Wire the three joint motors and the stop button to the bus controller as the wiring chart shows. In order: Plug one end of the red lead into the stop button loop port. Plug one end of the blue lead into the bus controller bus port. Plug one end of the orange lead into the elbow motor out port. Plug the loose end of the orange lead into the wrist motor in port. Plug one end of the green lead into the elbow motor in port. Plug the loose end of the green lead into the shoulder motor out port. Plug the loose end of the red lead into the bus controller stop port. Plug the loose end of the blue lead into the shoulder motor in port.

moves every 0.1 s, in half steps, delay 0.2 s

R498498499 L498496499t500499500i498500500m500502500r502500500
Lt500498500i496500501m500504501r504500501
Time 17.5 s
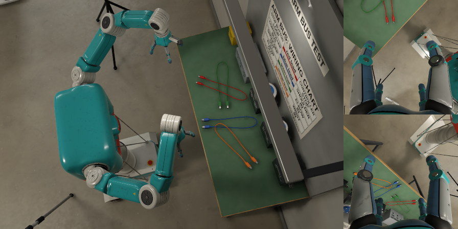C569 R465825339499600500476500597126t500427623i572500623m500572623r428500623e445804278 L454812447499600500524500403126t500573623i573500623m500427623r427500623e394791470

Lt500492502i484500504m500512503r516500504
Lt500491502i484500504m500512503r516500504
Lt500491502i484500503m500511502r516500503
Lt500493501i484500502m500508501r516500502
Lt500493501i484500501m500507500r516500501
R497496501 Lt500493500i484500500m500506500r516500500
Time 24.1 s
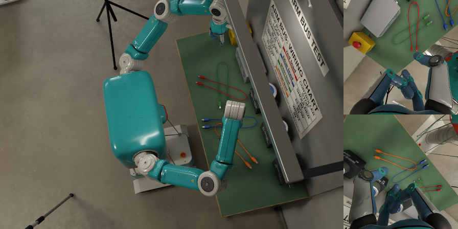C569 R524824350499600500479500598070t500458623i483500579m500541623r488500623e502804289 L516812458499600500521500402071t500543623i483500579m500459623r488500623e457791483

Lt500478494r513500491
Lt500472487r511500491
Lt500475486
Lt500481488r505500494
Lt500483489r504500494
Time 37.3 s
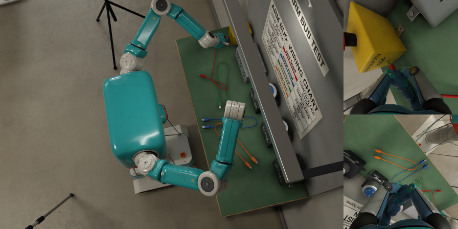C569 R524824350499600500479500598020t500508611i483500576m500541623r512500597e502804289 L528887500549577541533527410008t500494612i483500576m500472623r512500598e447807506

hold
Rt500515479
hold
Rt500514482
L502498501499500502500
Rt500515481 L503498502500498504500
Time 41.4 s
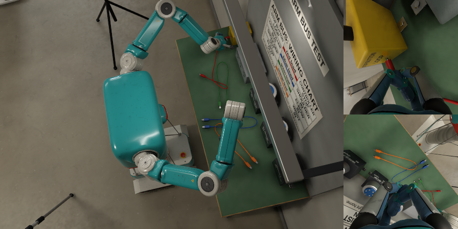C569 R524824350499600500479500598020t500508611i483500576m500541623r512500597e502804289 L527889501543572554544535417022t500494613i483500576m500458623r512500597e453808502

Rt500515480 Lm500509501
hold
Rt500514482 Lm500509501
Lm500510500
Lm500510500
Rt500515480 Lm500508499
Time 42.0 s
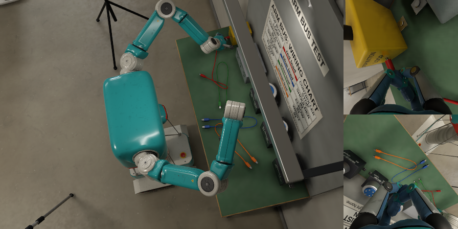C569 R524824350499600500479500598020t500508611i483500576m500541623r512500597e502804289 L527889501543572554544535417013t500494613i483500576m500467624r512500597e453808502

hold
Rt500514482
hold
hold
Rt500515480 L502498501502500501500
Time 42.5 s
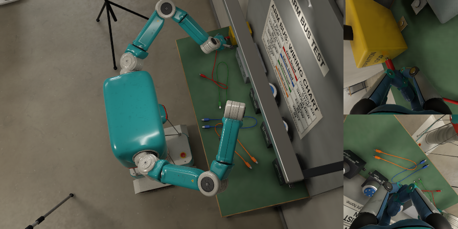C569 R524824350499600500479500598020t500508612i483500576m500541623r512500597e502804289 L527889501543572554544535417003t500493611i483500576m500476623r512500597e453808502

L508498502
Rt500514482 L508498502
L506496501
L506494501m500501500
Rt500515480 L509494501m500502500
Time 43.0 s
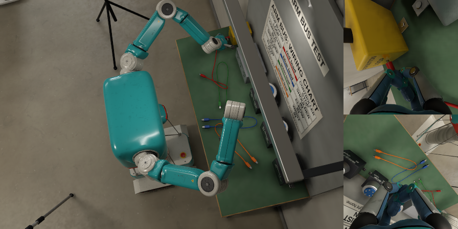C569 R524824350499600500479500598020t500508611i483500576m500541623r512500597e502804289 L529889501543572554544536418003t500493611i483500576m500476623r512500597e453809501

L512496503500500500500
Rt500514482 L514496504m500503500
L516494505m500504500
L516496505m500505499
Rt500515480 L512496503
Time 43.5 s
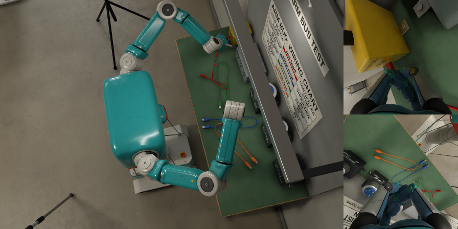C569 R524824350499600500479500598020t500508612i483500576m500541623r512500597e502804289 L530889501542572555544536418002t500492610i483500576m500476624r512500597e455809500

Lm500505497
Rt500514482 Lm500504497
Lm500503497
Lm500493499
Rt500515480 Lm500491500
Lm500490500
Rt500514482 Lm500488501
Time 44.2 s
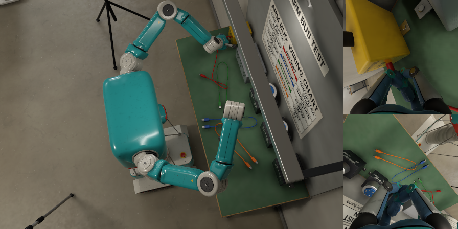C569 R523824350499600500479500598020t500508611i483500576m500541623r512500597e502804289 L530889501542572555545536418004t500492610i483500576m500474622r512500596e455809500

Lm500488500
Lm500492500
Rt500515480 Lm500496500
hold
Rt500514482
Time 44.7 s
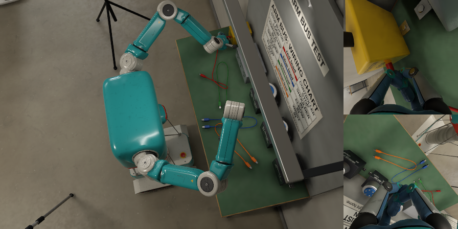C569 R524824350499600500479500598020t500508611i483500576m500541623r512500597e502804289 L530889501542572555545536418019t500492610i483500576m500459623r512500597e455809500

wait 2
Rt500515480
hold
Rt500514482 L511496502
R506500506496494502500e499492509 L502492497e498490496
R510504511492488507500e497482521 L492486493
R516508521486478513500t500515480e495468541 L486478492
R520514525478466517500t500515479e495462564 L479468492
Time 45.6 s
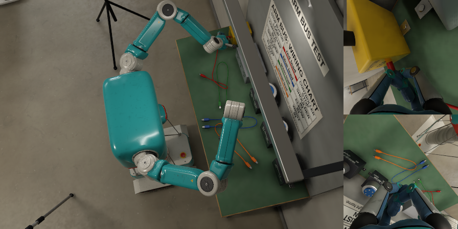C569 R524824350498600498476501597020t500508612i483500576m500541623r512500597e502802291 L530888501543572555544536418021t500493612i483500575m500459623r512500597e454808500

R528526528473456522500e493460584 L474456489496500500500
R535540523471450525500t500514482e491468594 L468452488491502499500
R537546512473448526500e492482593 L463448488485504498500
R531550502475446527500e495498583 L458448489476506498500
R529554494479446525500t500515480e501512566 L454448487467508497500
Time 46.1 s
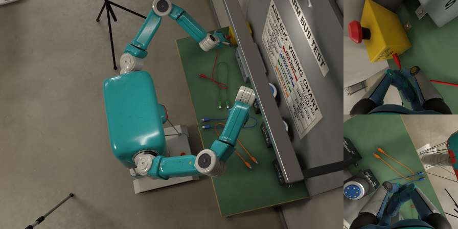C569 R532832356484595473441513580020t500508611i483500576m500542623r512500596e500794314 L524878498544574551543532416021t500494612i483500576m500459623r512500597e444801504

R528556488482446522500e507520551 L453450486461510496500
R525556485485448521500t500514482e504518537 L450454487459510495500
R522554483488448521500e500510528 L450456487459510495500
R521554480493448517500e504508509 L448456486458512496500
R520556477495446513500t500515480 L445458487456512495500
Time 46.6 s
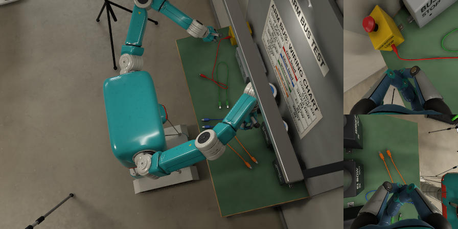C569 R540848353483584448409507540020t500508611i483500576m500542623r512500597e501797327 L512866494550584521537501407021t500494612i483500576m500459623r512500597e420802515

R520556477498446511500 L445462487456512495500
R519554476499448509500t500514482 L445464487458510496500
R518552473500448504500 L444466486458510496500
R518552473502450501500 L444468486459512495500
R518554473503454499500t500515480 L443470487459512495500
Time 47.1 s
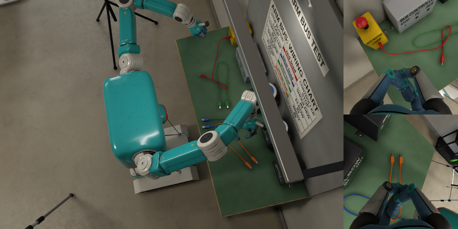C569 R546863347502581441400496492020t500508611i483500576m500542623r512500597e503800321 L498856490554582482527463411021t500494612i483500576m500459623r512500597e397812520

R518550473502462497500t500515479 L447474488463510497500
R517542475500474496500 L456480488470508499500
R512534479501484498500t500514482 L464484490479506500500
R508522486 L476488493489502498500e480522498
R505512491500498500500 L484492495496500500500e491518499
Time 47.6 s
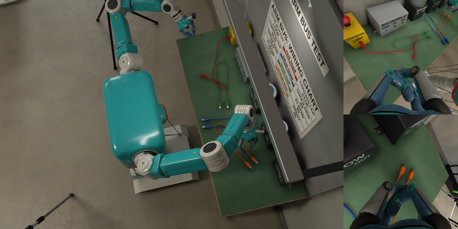C569 R552877340523581446409498459020t500508611i483500575m500542623r512500596e505802313 L484849486554570453518435426021t500494612i483500576m500459623r512500597e384822519

R502504497t500515480
hold
R498498499t500514482
hold
hold
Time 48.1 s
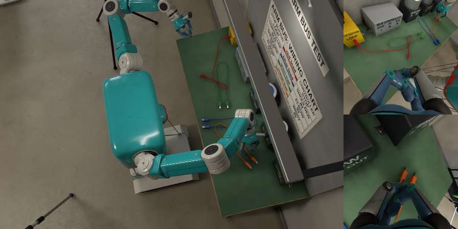C569 R553880339524581447410498457020t500508611i483500575m500542623r512500596e505803312 L482848485554568450518433428021t500494612i483500576m500459623r512500597e382824519

Rt500515480
R503502495500498500500t500515479
R511512485500496500500
R516520477498494499500t500514482
R516524477498492499500
R512520484500492500500
Rt500515480
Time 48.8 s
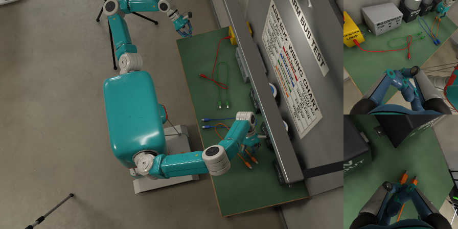C569 R555883336525581447411498454020t500508611i483500575m500542623r512500596e506805310 L482848485554568450518433428021t500494612i483500576m500459623r512500597e382824519

hold
R498496499t500514482
hold
R501502498
R503514495t500515480
R503524495t500515479
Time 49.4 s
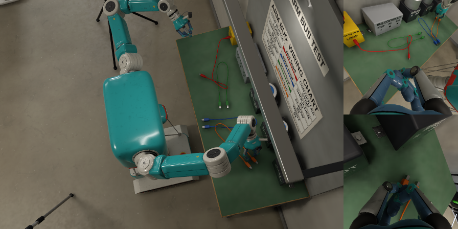C569 R557886334527581448413498451020t500508612i483500575m500542623r512500596e507806309 L482848485554568450518433428021t500494612i483500576m500459623r512500597e382824519

R502528497501502498500
R501520498t500514482
R498508499
hold
Rt500515481m500499501
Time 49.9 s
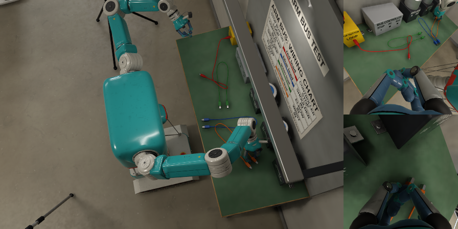C569 R558891333527581448412499452020t500508611i483500575m500542623r512500596e508810309 L482848485554568450518433428021t500494612i483500576m500459623r512500597e382824519

hold
Rt500514483m500500502
hold
Rt500510488m500500501
Rt500514481m500492500
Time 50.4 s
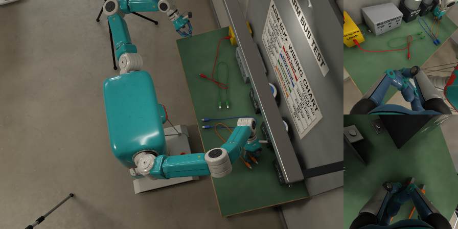C569 R558891333527581448412498452019t500508612i483500575m500541624r512500597e508810309 L482848485554568450518433428021t500494612i483500576m500459623r512500597e382824519

Rt500515479m500490501
Rt500516478r502500500
Rt500515479
Rt500514482
hold
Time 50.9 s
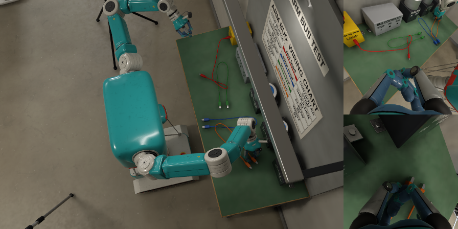C569 R557891333526581448412498452017t500508611i483500575m500539625r512500596e508810310 L482848485554568450518433428021t500494612i483500576m500459623r512500597e382824519

hold
Rt500515480
hold
Rt500514482
hold
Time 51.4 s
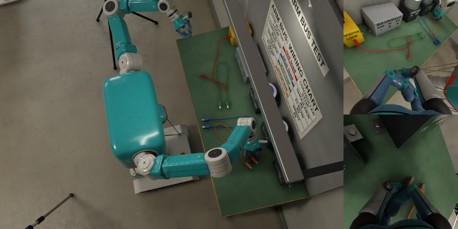C569 R557891333526581448412498452017t500509611i483500575m500539625r512500596e508810310 L482848485554568450518433428021t500494612i483500576m500459623r512500597e382824519

hold
Rt500515480
R503502499t500515479
R503500499
R501498498t500514482
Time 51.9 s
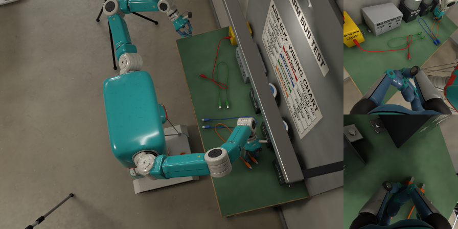C569 R557891333526581448412498452017t500508611i483500575m500539625r512500596e508810310 L482848485554568450518433428021t500494612i483500576m500459623r512500597e382824519

R501498498
Rm500494500
Rt500515481m500494500
Rt500515479m500493499
R500498500t500510489m500502498
Rt500514483m500499498
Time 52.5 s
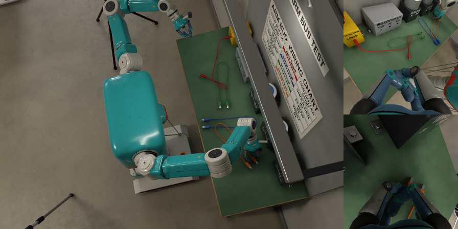C569 R557891333527581448412498452011t500509611i483500575m500533626r512500596e508809309 L482848485554568450518433428021t500494612i483500576m500459623r512500597e382824519

Rt500514482m500492501
Rm500488498
Rm500485496
Rt500515479
hold
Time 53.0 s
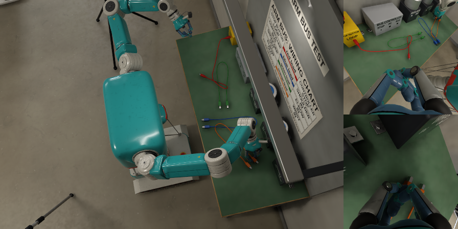C569 R557891333527581448412498452008t500508612i483500575m500529625r512500597e508809309 L482848485554568450518433428021t500494612i483500576m500459623r512500597e382824519

Rt500514482m500487496
hold
hold
hold
R494488499
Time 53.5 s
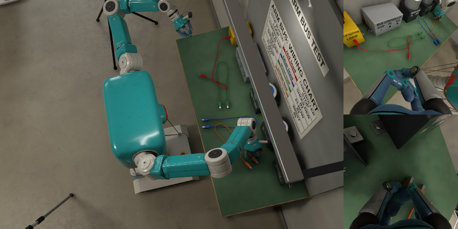C569 R558891333527581448412499452007t500508611i483500575m500529625r512500597e508809309 L482848485554568450518433428021t500494612i483500576m500459623r512500597e382824519

R487476499
R475456504500498500500t500514485
R463442511502496501500
R455436525502488504500
R456440532503480506500t500513486
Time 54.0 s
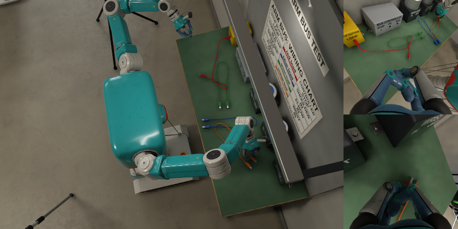C569 R553883334528581449413499451007t500509611i483500575m500529625r512500597e505803307 L482848485554568450518433428021t500494612i483500576m500459623r512500597e382824519

R471460525501484505500t500513485
hold
hold
Rt500514484
Rt500514483
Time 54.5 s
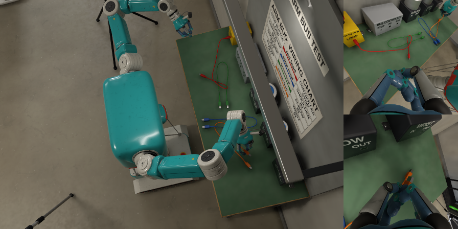C569 R547875339530583453419496442008t500508612i483500575m500529625r512500597e502798305 L482848485554568450518433428021t500494612i483500576m500459623r512500597e382824519

Rt500514482
hold
R495490513501490503500t500513485
R489470542505470507500
R482458566506454513500
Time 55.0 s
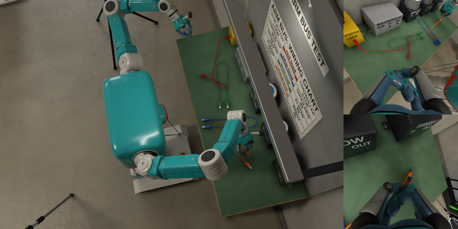C569 R547875340530583454420496440007t500509611i483500575m500529625r512500597e502798305 L482848485554568450518433428021t500494612i483500576m500459623r512500597e382824519

R476456576506446513500
R471462581506444513500
R464468581506444513500
R459474582507442511500
R458478584507444508500t500514484
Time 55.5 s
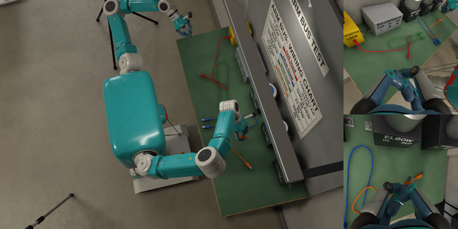C569 R540865360537590475458493409007t500508612i483500575m500529625r512500597e500794307 L482848485554568450518433428021t500494612i483500576m500459623r512500597e382824519

R458482584505444507500t500514483e497494526
R455486585505442507500t500514482
R453490584506442506500t500514483
R452494583504444505500t500513485
R449496584505444503500
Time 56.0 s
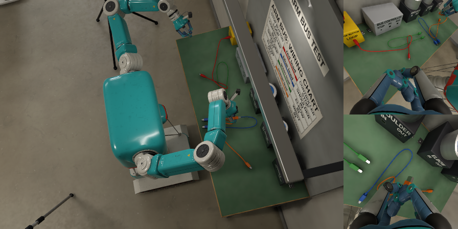C569 R528861384537593501511496401007t500509611i483500575m500529625r512500597e500793313 L482848485554568450518433428021t500494612i483500576m500459623r512500597e382824519

R447500583506442501500
R445506579506442501500
R443510578506442501500e504516537
R441512577507444500500
R439514573508444498500
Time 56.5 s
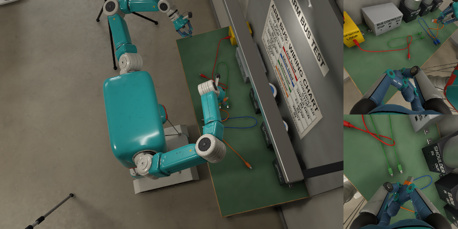C569 R514863407528593523561501421007t500508612i483500575m500529625r512500597e501797323 L482848485554568450518433428021t500494612i483500576m500459623r512500597e382824519

R437520568509444496500t500514484
R438526566510444494500t500514483
R438534563512444495500t500514482
R439538557512444495500t500514483
R436548546513444494500t500513485
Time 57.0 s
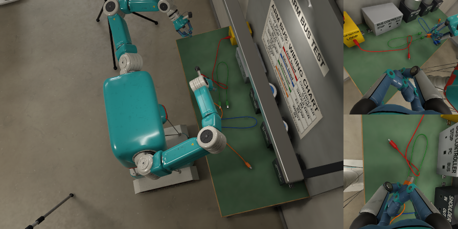C569 R499868424516590541590503457007t500508612i483500575m500529625r512500597e503803331 L482848485554568450518433428021t500494612i483500576m500459623r512500597e382824519

R435556532514444492500
R441564519514448492500
R456566511513456494500e512550507
R473560507509468496500
R488540505505482499500
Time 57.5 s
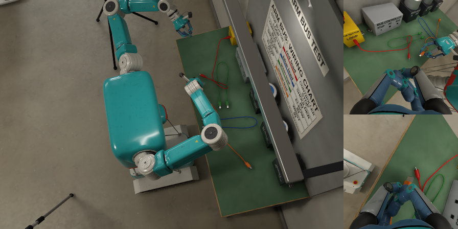C569 R481885434495583556600499510007t500508612i483500575m500529625r512500597e506820338 L482848485554568450518433428021t500494612i483500576m500459623r512500597e382824519

R496522502
R498508499t500514484
R498504499500500500500t500514483
Rt500514482
Rt500514483
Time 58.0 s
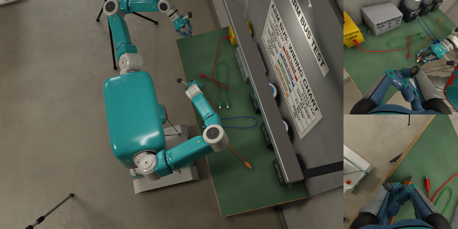C569 R480891435492581558598497518007t500508612i483500575m500529625r512500597e507824339 L482848485554568450518433428021t500494612i483500576m500459623r512500597e382824519

Rt500513485
Rm500511501
Rm500512501
Rm500513501
R503502499m500514501
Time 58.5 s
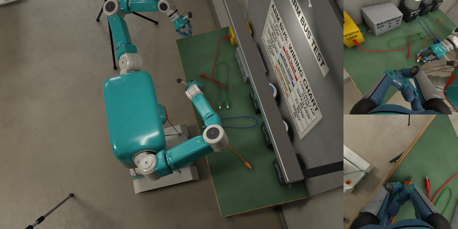C569 R479891435491581558598497518010t500509611i483500575m500532625r512500597e507824339 L482848485554568450518433428021t500494612i483500576m500459623r512500597e382824519

Rt500513485m500515501
Rt500513484m500516501
Rm500516500
Rt500514482
Rt500515480m500507500
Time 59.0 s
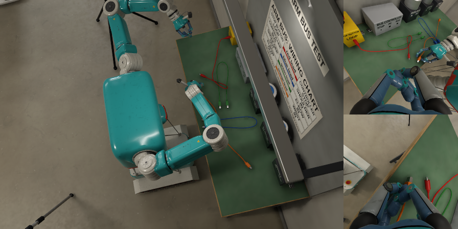C569 R479891435491581558598497519022t500508612i483500575m500544625r512500597e507824339 L482848485554568450518433428021t500494612i483500576m500459623r512500597e382824519

Rt500515479m500498500
Rm500490500
hold
Rt500514482
hold
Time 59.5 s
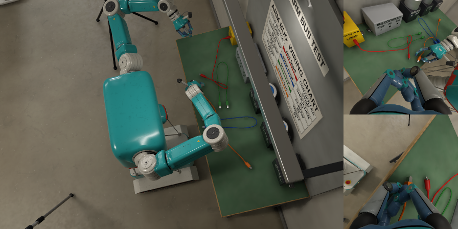C569 R480891435492581558598497518024t500509611i483500575m500546625r512500596e507824339 L482848485554568450518433428021t500494612i483500576m500459623r512500597e382824519

Rm500493500
Rt500514481
Rt500515479
R498494496t500515480
R497478494t500514483
R501456482t500514483i500500504
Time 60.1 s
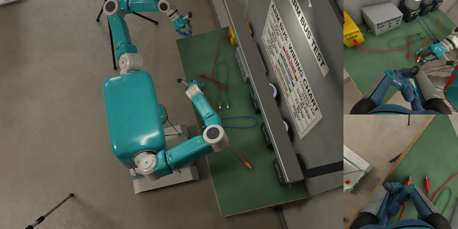C569 R480891435492581558598497518023t500509611i483500575m500544625r512500596e507824339 L482848485554568450518433428021t500494612i483500576m500459623r512500597e382824519

R509430457500496500500t500514482
R515418430501490498500t500514481m500499500
R521422408501482498500t500515480
R521434397501476498500
R522448395501472498500t500514483
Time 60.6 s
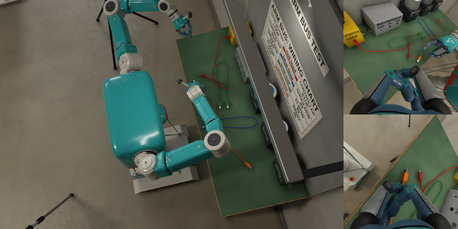C569 R482876424489581558597496523017t500508611i483500575m500539625r512500596e509815322 L482848485554568450518433428021t500494612i483500576m500459623r512500597e382824519

R519460404501474498500
R514472429501484498500t500514482e493504424
R508484458500492500500t500514481
R503492483t500515480 L497498501
hold
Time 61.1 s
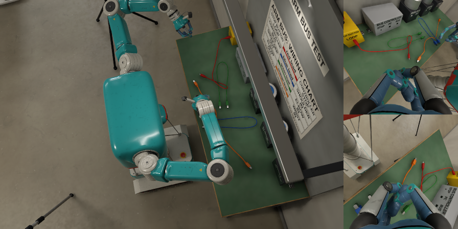C569 R487865400480580556591494541017t500508612i483500575m500538625r512500596e509816298 L482848485554568450518433428021t500494612i483500576m500459623r512500597e382824519

Rt500514483
hold
R498498499t500514482
Rt500514481
Rt500515480 B500500508
Rt500515479 B500500523
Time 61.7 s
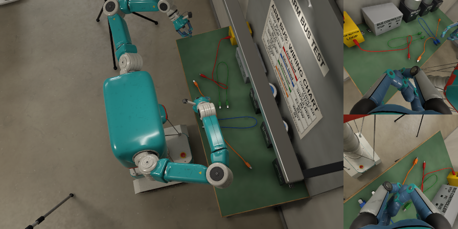C569 R487864399479580556591495542017t500508612i483500575m500538625r512500596e509817297 L482848485554568450518433428021t500494612i483500576m500459623r512500597e382824519

R497498501 B500500542
Rt500514483 L495496501 B500501555
R499498502t500514483 L496498502 B500503561
Rt500514482 B501505561
Rt500514481 B501507552
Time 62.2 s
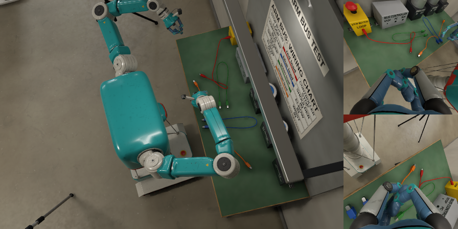C569 R483865409471580552583495555017t500508612i483500575m500538625r512500596e520817312 L465848493561568458528433431021t500494612i483500576m500459623r512500597e361824512

Rt500515480 B500508536
L501498498 B500510518
Rt500514483 L501498498
R499498497 L501498498
Rt500514482
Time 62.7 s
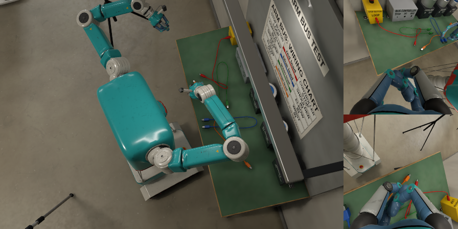C569 R480865417465580548577495564016t500509611i483500575m500538625r512500596e527817324 L452848498565568466536433435021t500494612i483500576m500459623r512500597e347824505

Rt500514481
Rt500515480
Rt500515479
hold
Rt500514483
